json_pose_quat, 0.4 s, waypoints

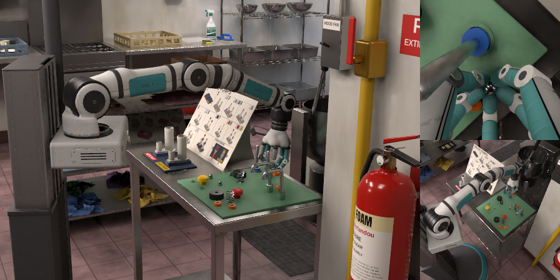R 681 327 25, -14 -6 -99, 98 9 -15, 14, tips 0 -15 145, 15 -5 145, 9 12 145, -8 12 145, -14 -5 146. Base. Camera 297 -1760 756, 7 96 -28, 100 -7 0
{"arm": {"position": [0.681, 0.327, 0.025], "rotation": [0.034, -0.671, -0.737, 0.069], "gripper": 0.014, "thumb": [0.000, -0.015, 0.145], "index": [0.015, -0.005, 0.145], "middle": [0.009, 0.012, 0.145], "ring": [-0.008, 0.012, 0.145], "little": [-0.014, -0.005, 0.146]}, "base": [0.000, 0.000, 0.000]}

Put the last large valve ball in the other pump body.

{"arm": {"position": [0.662, 0.329, 0.138], "rotation": [0.024, -0.647, -0.760, 0.053], "gripper": 0.000, "thumb": [0.000, -0.008, 0.141], "index": [0.002, 0.000, 0.138], "middle": [0.002, 0.002, 0.138], "ring": [0.000, 0.001, 0.138], "little": [-0.001, 0.000, 0.138]}}
